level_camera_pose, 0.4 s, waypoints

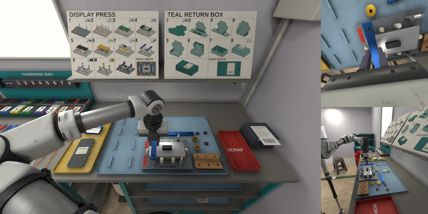R -28 468 346, 0 100 5, 100 0 0, 21. Base. Head 0 38. Camera 562, 0 62 79, 100 0 0
R493617336500600505600500500021 B500500500 E500500

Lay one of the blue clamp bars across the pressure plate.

R493619336500600505600500500012
